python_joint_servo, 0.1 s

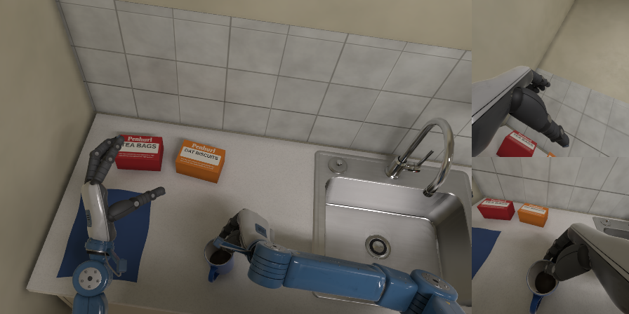R joints 45 9 -77 119 12 -98 107, 514 224 88, 0 44 -90, 98 -19 -9, 1, tips 21 53 176, 29 76 178, 4 75 178, -18 71 173, -39 73 155. L joints -24 20 27 127 116 -7 -26, 591 462 284, 87 -49 -5, -42 -68 -61, 136, tips 21 16 175, 30 -148 177, 5 -149 178, -18 -150 173, -39 -143 148. Torso joints 507. Camera 91 219 1166, 55 1 -84, 12 -99 7
right.servo_j([0.777, 0.151, -1.349, 2.073, 0.201, -1.706, 1.861])
right.gripper.move(0.001)
right.move_thumb(0.021, 0.053, 0.176)
right.move_index(0.029, 0.076, 0.178)
right.move_middle(0.004, 0.075, 0.178)
right.move_ring(-0.018, 0.071, 0.173)
right.move_little(-0.039, 0.073, 0.155)
left.servo_j([-0.424, 0.351, 0.480, 2.220, 2.018, -0.126, -0.461])
left.gripper.move(0.136)
left.move_thumb(0.021, 0.016, 0.175)
left.move_index(0.030, -0.148, 0.177)
left.move_middle(0.005, -0.149, 0.178)
left.move_ring(-0.018, -0.150, 0.173)
left.move_little(-0.039, -0.143, 0.148)
torso.move(0.507)

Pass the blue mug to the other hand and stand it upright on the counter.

right.servo_j([0.784, 0.151, -1.336, 2.086, 0.214, -1.723, 1.856])
right.gripper.move(0.000)
right.move_thumb(0.022, 0.054, 0.175)
right.move_index(0.029, 0.077, 0.177)
right.move_middle(0.005, 0.076, 0.178)
right.move_ring(-0.018, 0.073, 0.173)
right.move_little(-0.039, 0.075, 0.155)
left.move_thumb(0.021, 0.015, 0.175)
left.move_middle(0.005, -0.148, 0.178)
left.move_ring(-0.018, -0.149, 0.173)
left.move_little(-0.040, -0.147, 0.146)
